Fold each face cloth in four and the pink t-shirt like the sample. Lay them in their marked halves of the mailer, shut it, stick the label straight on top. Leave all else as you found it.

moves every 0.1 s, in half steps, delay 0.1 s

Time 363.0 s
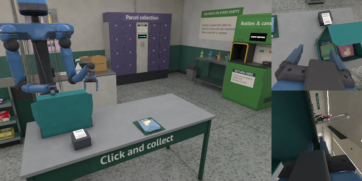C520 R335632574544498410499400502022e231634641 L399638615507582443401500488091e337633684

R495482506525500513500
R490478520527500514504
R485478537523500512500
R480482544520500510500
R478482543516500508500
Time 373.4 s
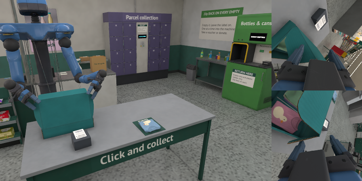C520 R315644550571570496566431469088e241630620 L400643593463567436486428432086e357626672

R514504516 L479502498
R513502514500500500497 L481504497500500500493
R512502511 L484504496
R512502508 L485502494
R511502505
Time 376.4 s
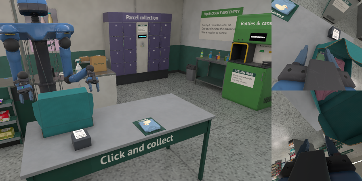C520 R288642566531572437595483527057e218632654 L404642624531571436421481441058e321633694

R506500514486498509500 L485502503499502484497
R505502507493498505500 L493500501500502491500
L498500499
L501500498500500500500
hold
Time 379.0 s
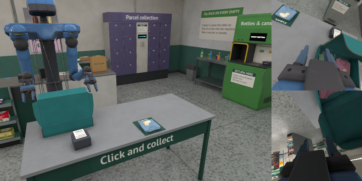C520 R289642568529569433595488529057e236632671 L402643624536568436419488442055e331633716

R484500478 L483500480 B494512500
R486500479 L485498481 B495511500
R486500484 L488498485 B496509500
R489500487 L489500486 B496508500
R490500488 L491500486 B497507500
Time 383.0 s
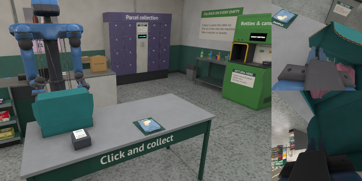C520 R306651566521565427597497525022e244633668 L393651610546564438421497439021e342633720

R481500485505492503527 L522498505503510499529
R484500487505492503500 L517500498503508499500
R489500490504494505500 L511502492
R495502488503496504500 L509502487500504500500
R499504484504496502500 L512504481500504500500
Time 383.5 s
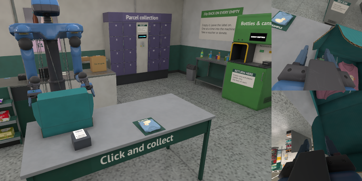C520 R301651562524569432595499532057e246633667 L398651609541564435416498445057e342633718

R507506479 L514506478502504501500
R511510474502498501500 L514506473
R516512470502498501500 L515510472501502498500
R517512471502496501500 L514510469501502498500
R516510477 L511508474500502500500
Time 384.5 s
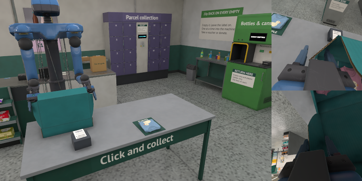C520 R306655553526571435593499536057e252633658 L404654599539565435414499448057e347633708

hold
hold
R500498500
R504498502 L496500498
R508500502 L491500495502500501500
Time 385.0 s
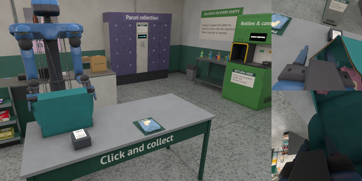C520 R307655553526571435593499536057e252633658 L403654599539565435414499448057e347633708

R512502506502500501495 L486500497502500501495
R511502513 L483502502
R511500519500500500489 L479502505500500500489
R511500522 L476500503
R511500522500500500481 L476500503500500500481
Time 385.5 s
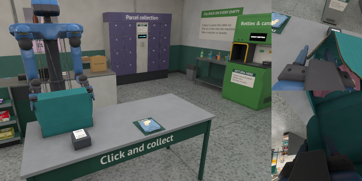C520 R310655556525572435593499536046e252633659 L398655599539566435414500448047e345633709

R511502522500500500500 L477500502498500499500
R513502518498500499492 L478500500498500499492
R512500515496502498500 L480502499497498501500
R510500512496506498491 L485502499497494501490
R507500508499510497500 L489502499498490499500
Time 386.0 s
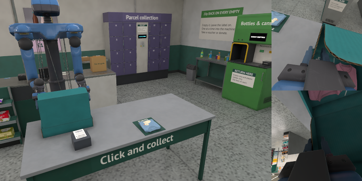C520 R313656561525570433594499534021e250633661 L393655600540565435416499446021e344634712

R504500505499514497491 L493500501498486499491
R499500502498514499500 L498500504497486501500
R496502503498512499496 L502500505496488500496
R494502504499510497500 L504500506498490499500
R494502504499508497497 L502502505498492499497
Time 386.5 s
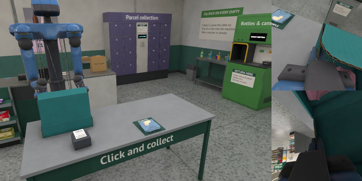C520 R313656562518569430597498523008e250633661 L393655600547563438422498438007e344634712

R496502503498504499500 L500502504
hold
hold
hold
R495504506495502497500 L498504508494498499500
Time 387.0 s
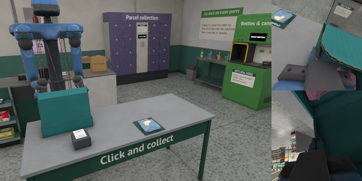C520 R312656562518568429598497521007e250633662 L392656601549562438423497436007e344634713

R491508513489502495500 L494508515488498496500
R488512519486502493500 L493512523486498493500
R486516522482502491500 L491514527482498491500
R484520526479502489500 L490518528478498491500
R484522526479502489500 L490522528476498490500
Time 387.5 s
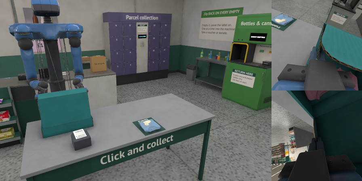C520 R310660568523554419597493522007e240633672 L390659607553547429423493437007e341633726

R484524526477502488500 L490524528476498490500
R485526524477502488500 L491526527476498490500
R486526522479502489500 L490526524478498491500
R488524519482502491500 L491524522480498492500
R490520515486502493500 L494522517483498494500
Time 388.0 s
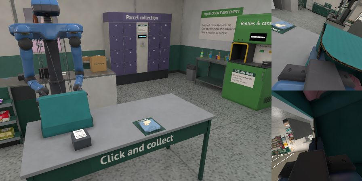C520 R307665574527534410596488525007e232631678 L387664613557526422421488439007e340631735

R492516512489502495500 L495518513488498496500
R497510505495502497500 L498512508494498499500
hold
hold
hold
R496508503496502498500 L501510507496498500500
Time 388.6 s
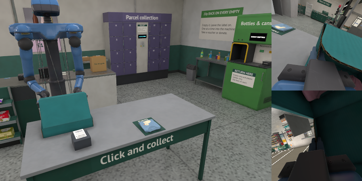C520 R306668576528526408596487526007e230630679 L386667615557518420421487440007e340631737

R494514508489502495500 L499516511490498497500
R492520512486502493500 L497522514485498494500
R491524513484502492500 L494526515481498493500
R492524512482502491500 L494526515481498493500
R494522508485502490500 L496524512483498494500
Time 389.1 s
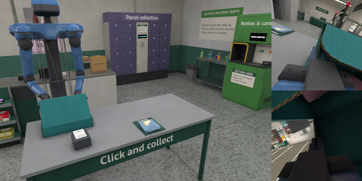C520 R304672578530514406595484527007e229630679 L384671618558506419420485442007e341631736

R495518506488502492500 L500522509487498495500
R495514504491502495500 L501518507490498497500
R498508504 L500510504
L501506503499498502500
hold
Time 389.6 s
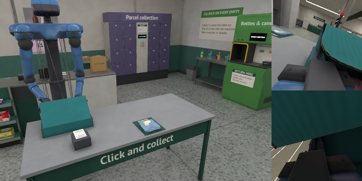C520 R303676580530502405594482529007e232631676 L383675620558493419419482444007e342632731

hold
R498500499503502499525
hold
hold
R498500499502500501500
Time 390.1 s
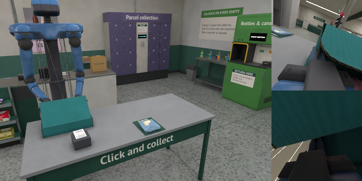C520 R303676580529502404594482528014e232631676 L383675620558493419419482444007e342632731

hold
hold
R500500500
R491502504
R480504512 L502502501
R476502528
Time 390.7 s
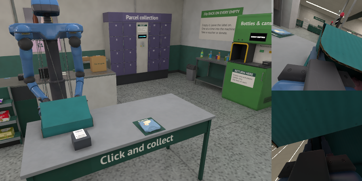C520 R302677581530503405594482529032e230631677 L383675620558493419419482444007e342632731

R475498544
R479496550
R478496547
R467494528506504496500
R455492508514506491500
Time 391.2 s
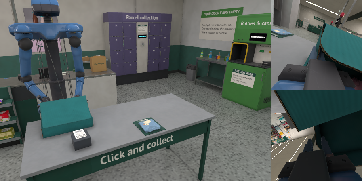C520 R296676592530503405594482529032e221628679 L383675620558493419419482444007e342632731

R451486490520508488500
R451478482524510488504
R456470477527512487500
R465466477528512485507
R479462485525510486500
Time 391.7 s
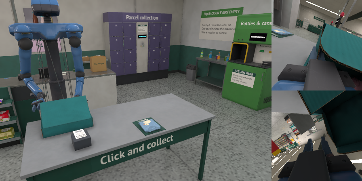C520 R282670589522522405593465513032e217622695 L383675620558493419419482444007e342632731

R492460494525510486505
R501460498528510485500
R507462499528510485504
R511462501527510487500
R513462500527510487503
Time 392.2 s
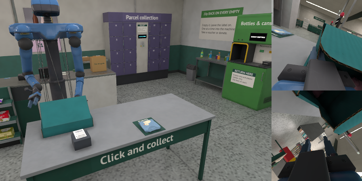C520 R281659587517542411587452494046e217622697 L383675620558493419419482444007e342632731

R513464500528510485500
R516468499528512485504
R517476502528512485500
R521482504527510487500
R524486506527510487500
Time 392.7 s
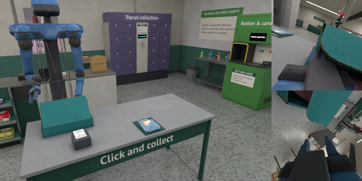C520 R285651588516562423578445472053e224626691 L383675620558493419419482444007e342632731

R529488508526510484505
R537490512526510484500
R544490516527510487500
R551490519527510487500
R556492522528510485505
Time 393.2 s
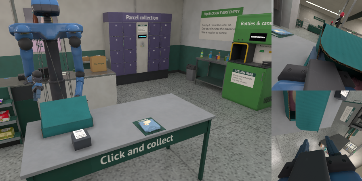C520 R293648591518576438568444452058e231630682 L383675620558493419419482444007e342632731

R557494525528510485500
R560494527527510487500
R562496528527510487500
R564498529528510485503
R565502531528510490500
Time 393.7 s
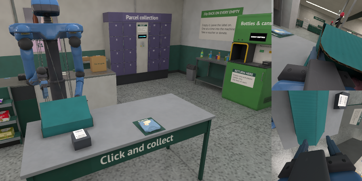C520 R309646598524587457555451432063e242633669 L383675620558493419419482444007e342632731

R566504534525508495500
R573510538524506497500
R578514540524506497500
R583516545524506497500
R582518547524506497500
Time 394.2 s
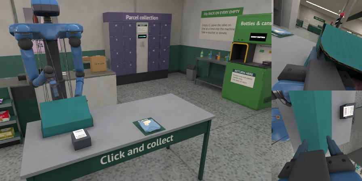C520 R331649609527594479546468417066e258633658 L383675620558493419419482444007e342632731

R568516538520504497500
R547512527513502497500
R522506514
R507502504503500499500
hold
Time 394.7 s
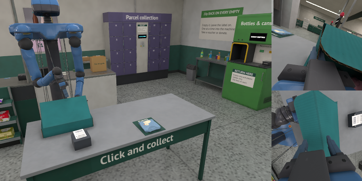C520 R344652617528596490543478412066e264632656 L383675620558493419419482444007e342632731

hold
hold
hold
R501510498507500504500
R502520496512500506500
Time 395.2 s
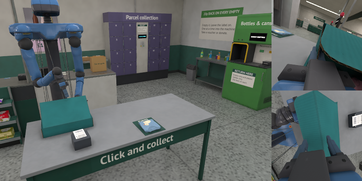C520 R344653616527596493543481412066e265631655 L383675620558493419419482444007e342632731

R503522495509500505500
R502518496
hold
hold
R500500500
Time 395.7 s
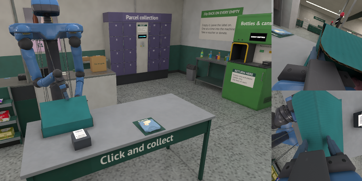C520 R345657616525597496544485411066e266631654 L383675620558493419419482444007e342632731

hold
L502502501501500503525
hold
hold
hold
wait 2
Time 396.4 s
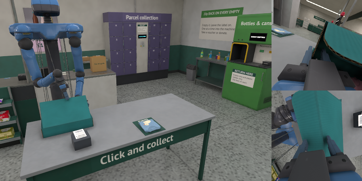C520 R345657616525597496544485411066e266631654 L383676620558494419420481444032e342632731

L500500500
L503502511
L503504524
L492504537
R499500502 L479502545
L473500549
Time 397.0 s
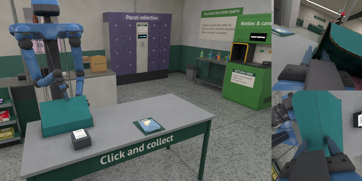C520 R345657616525597496544485411067e266631654 L383677626558494419420481444032e341630737

L472498546
L483498529
hold
hold
hold
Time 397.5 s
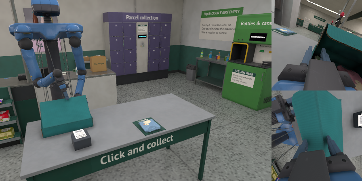C520 R345657616525597496544485411066e266631654 L378677634558494419420481444032e344629743

hold
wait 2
L498498499
hold
L498500499
hold
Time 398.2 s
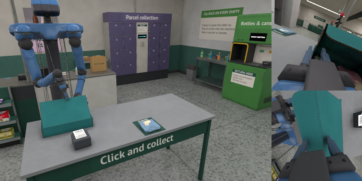C520 R345657616525597496544485411066e266631654 L378676633558494419420481444032e344629743

hold
L504500509504494497500
L511498519510488494500
L517494524515482492500
L521492529518480491500
L522492527518480491500
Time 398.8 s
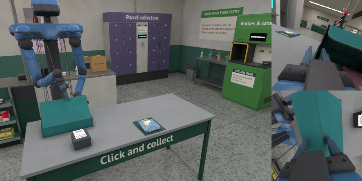C520 R345657616525597496544485411066e266631654 L381676638566498425425490434032e346628745

L524490524521480495503
L529484522524484501500
L532480521526490507505
L534476517526492511500
L533470515526490511500
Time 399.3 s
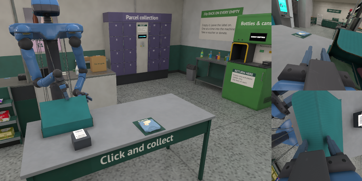C520 R345657616525597496544485411066e266631654 L387672643575511435435505425037e344626751

L531468514526490511500
L529470508528492512505
R499504502498500499500 L524476501528494512500
R498508504495500497500 L517480493527498514505
R496516507493500496500 L516484481525502517500
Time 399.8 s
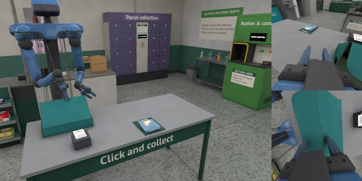C520 R345657616526597495544484411067e265632655 L396664646577537448439518423046e336625752

R495520509491500495500 L520486470522506518505
R495524511489500495500 L524488463522510518500
R495526509489500495500 L529490457522510518506
R495526509491500495500 L531492453522510518500
R495526509491500495500 L530494450523512521505
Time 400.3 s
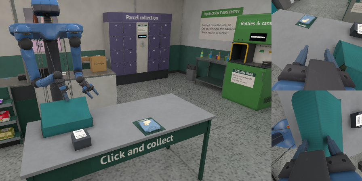C520 R343663619530594486543473413067e257633660 L403660636565560454431523431058e334631735

R496524507493500496500 L530498450521510520500
R497520505496500498500 L526502450518510518506
R498514504 L513506439515508519500
R499510502 L502508427512506520506
R500506500 L490510414512508520500
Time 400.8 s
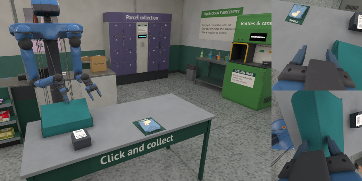C520 R342668620532593481542468415067e252633662 L409661621548578461421519442074e345633710

R500504500500500500500 L480514409512508520506
L470514406512506520500
L464514409511506519505
L459514418511508519500
L453516429511508517500
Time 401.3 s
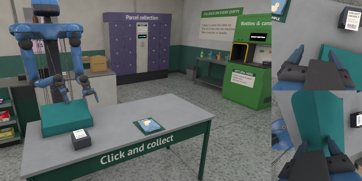C520 R342669620532593481542468415067e252633662 L403664598532589467415511448086e354630690

L445518431509506514500
L438522432508504511500
L434528432506502510500
L430532430506502510503
L434536437507504508500
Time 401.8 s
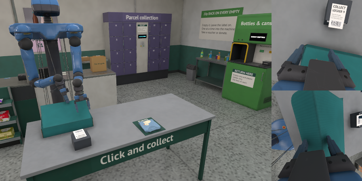C520 R342669620532593481542468415067e252633662 L385672577518595475412505453086e355620667

L443540446507504508504
L458544463506502510500
L474550480504502509500
L487564495
L493574505
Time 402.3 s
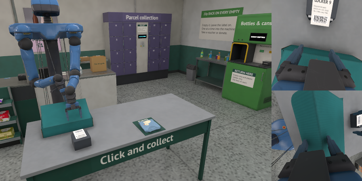C520 R342669620532593482542468415067e252633662 L374683566511597480410501455090e354611655

L495564509
L498546508
L500524504
hold
hold
